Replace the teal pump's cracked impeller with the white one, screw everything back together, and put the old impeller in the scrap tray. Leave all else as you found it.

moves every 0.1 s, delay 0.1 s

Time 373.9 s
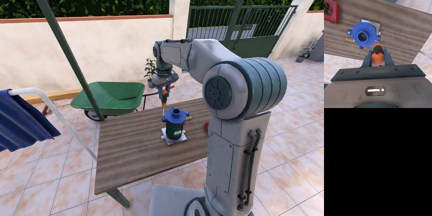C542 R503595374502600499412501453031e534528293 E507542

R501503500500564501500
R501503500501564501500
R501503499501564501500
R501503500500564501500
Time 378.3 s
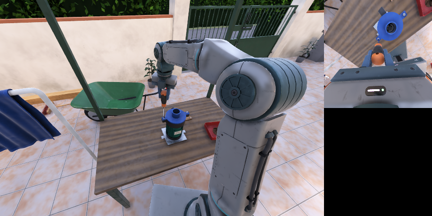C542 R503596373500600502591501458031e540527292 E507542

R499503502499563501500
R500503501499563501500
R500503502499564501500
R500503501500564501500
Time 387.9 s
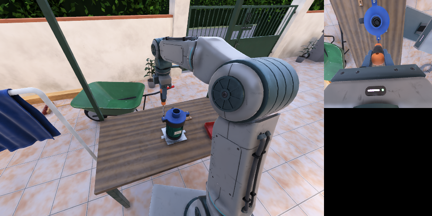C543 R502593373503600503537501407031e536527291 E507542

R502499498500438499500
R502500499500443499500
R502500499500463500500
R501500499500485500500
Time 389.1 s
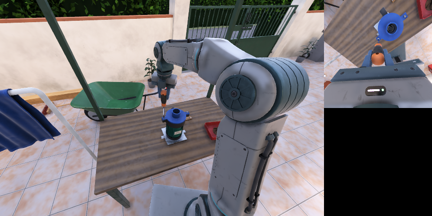C543 R503596372500600503595501468031e539527291 E507542

R498505501500544501500
R498504502499556501500
R499504502499558501500
R499504502500559502500
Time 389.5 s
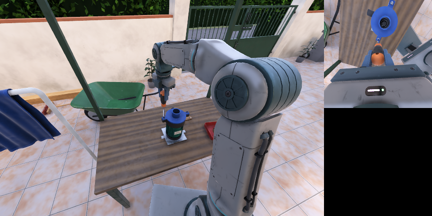C542 R502596373502600502561501421031e537527291 E507542

R500504502500559502500
R500504503499559502500
R500504503499559502500
R500504502500559501500
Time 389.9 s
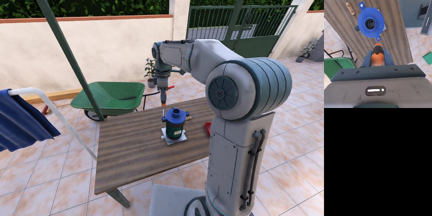C542 R503596374503600500483501402031e535528292 E507542

R500504501500559501500
R501504502500560502500
R502504502500560502500
R501504501500559502500
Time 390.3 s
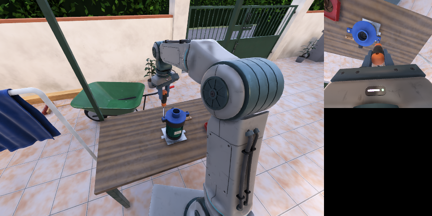C542 R503596374503600498415501447031e533528293 E507542

R501504501500559502500
R501504500500560502500
R501504500500556502500
R500504500500537501500
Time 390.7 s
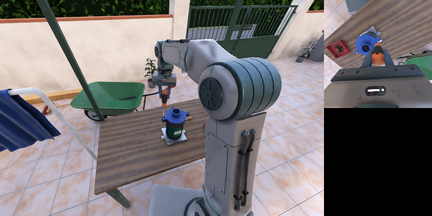C542 R504596374501600497403501525031e532528293 E507542

hold
R500504501500505501500
hold
R500504501500501501500
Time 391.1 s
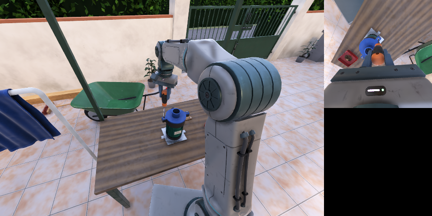C542 R504596374500600497411501545031e531528292 E507542

R499502501500496501500
R499500501501491500500
R499495500501492500500
R500491500
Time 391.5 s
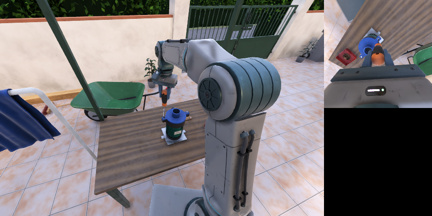C543 R504596374501600497407502538031e531528292 E507542

R500491500500499501500
hold
hold
hold
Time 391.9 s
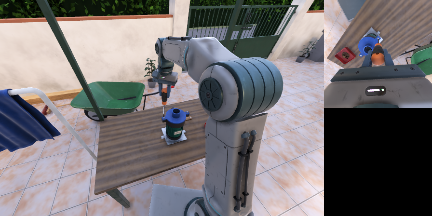C543 R504593374500600497407501536031e532528292 E507542

R501493500500494500500
R503485501501487500500
R509480503501474500500
R516480504501462500500
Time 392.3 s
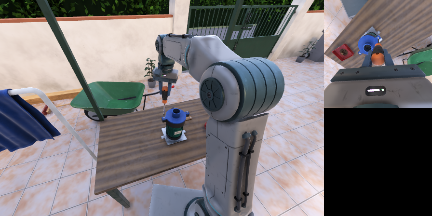C543 R505590374500600498403500525031e532528292 E507542

R522484506501452500500
R525488507501447500500
R526493507501444499500
R526496507501443499500
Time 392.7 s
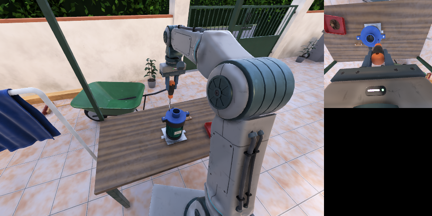C542 R513583377500600499410499457031e535527292 E507542

R525499507501444499500
R524500507501444499500
R524502507501443498500
R524503507501443498500
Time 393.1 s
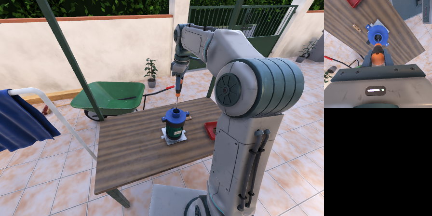C543 R524583380501600500467500405031e539528293 E507542

R525505507501444498500
R526507508501444498500
R526509507500448498500
R524511507500455498500e507501503
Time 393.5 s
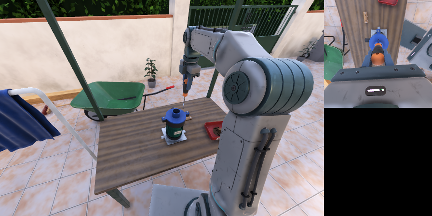C543 R534585383501600502545501411031e544528294 E507542

R517512505501467499500
R510511503501478499500
R505507501500489499500
hold
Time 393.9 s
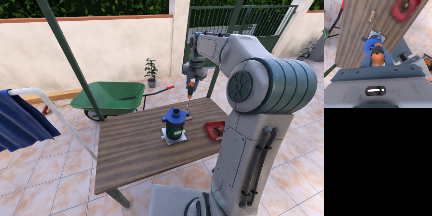C542 R540590384501600503578501437031e546528295 E507542

hold
hold
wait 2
R500505500500500501500
R500511500
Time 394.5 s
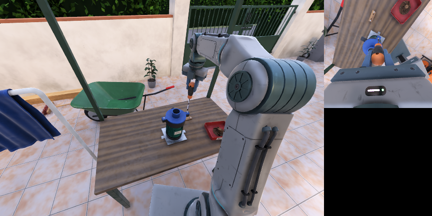C543 R540591385501600503578500438031e547529295 E507542

R500513500
R500511500500504500500
R500506501500525500500
R499503501500548501500
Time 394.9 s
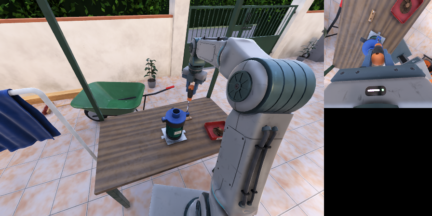C542 R540595385502600503570501428031e546529296 E507542

R499504502500560501500
R499503502500563501500
R500503502500564502500
R501503503500564502500
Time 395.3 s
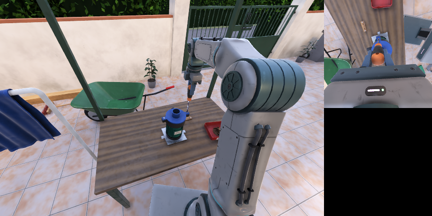C542 R540595385503600501490501400031e544529297 E507542

R501503502500564502500
R501503502500564501500
R501503501500564501500
R501503501500563502500
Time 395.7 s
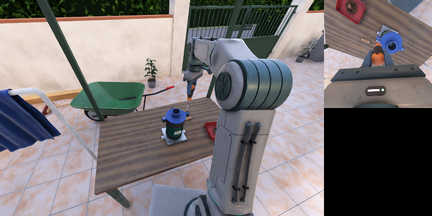C542 R541595386503600499423501436031e542530299 E507542

R501503500500563502500
R501503500500564502500
R501503500500564501500
R501503499500564502500
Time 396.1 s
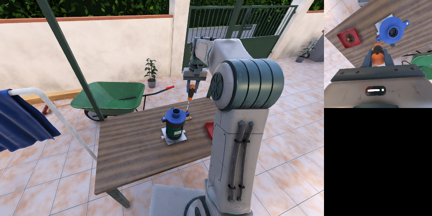C542 R542595386501600498402501520031e540530300 E507542

R501503499500564502500
R500503499500564502500
R499503499500563501500
R499502499500563501500
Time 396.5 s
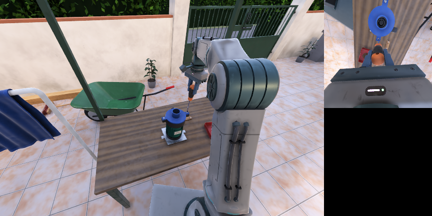C542 R542595385498600498455501589031e537530299 E507542

R499502498500564502500
R499502498500564502500
R498502499500564502500
R498501499500559501500e489500497
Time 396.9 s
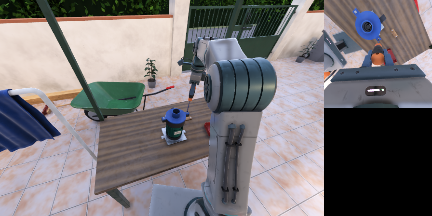C542 R542595385497600500541501591031e535530297 E507542

R498496500500533501500
R499490500500501500500
R501489501500470500500
R502493501500450500500
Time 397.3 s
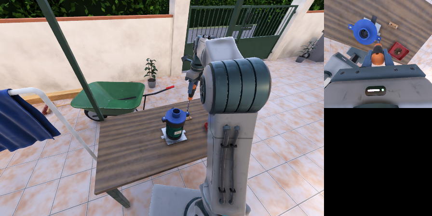C543 R542593384497600501567501574031e532530296 E507542

R501497501500440499500
R501499502500439499500
R500500502500439499500
R500500502500438499500
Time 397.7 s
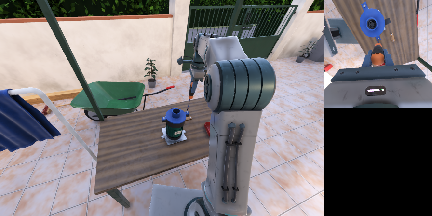C542 R542592385497600499491501600031e535530298 E507542

R500500501500438499500
R499500501500438499500
R499500502500438499500
R498500502500438499500
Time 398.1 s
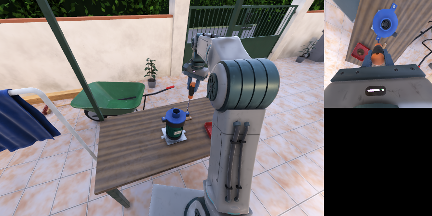C543 R542592386499600497417501556031e538530299 E507542

R498499501500439499500
R498499500500439499500
R498499500500438499500
R499500499500438499500
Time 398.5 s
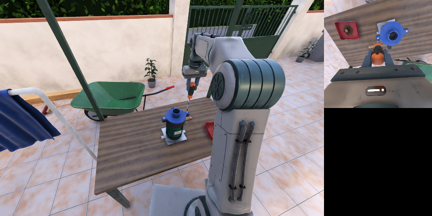C543 R541592386502600498404501473031e540530299 E507542

R499500499500438499500
R499500498500438499500
R498500498500438499500
R499500498500439499500
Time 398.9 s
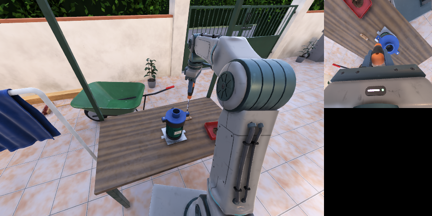C543 R540592386503600500460501409031e542530298 E507542

R500499498500439499500
R500500498500438499500
R500500498500438499500
R501500498500442499500
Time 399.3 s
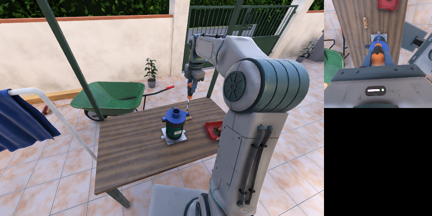C543 R540592385502600502554501416031e546529296 E507542

R501499499500463500500
R500499499500485500500
hold
hold
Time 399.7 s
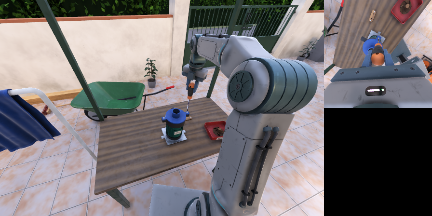C543 R540592384501600503578501438031e547529295 E507542

R501503500
R501507500
R501510500
R500509500500504500500
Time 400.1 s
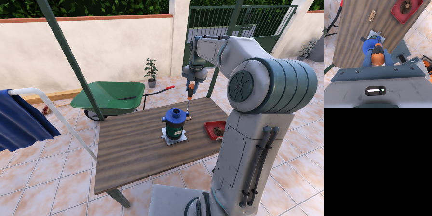C543 R540594384501600503578501438031e547529295 E507542

R500506501500524501500
R499503501500547501500
R498503502500561501500
R499503502499564501500
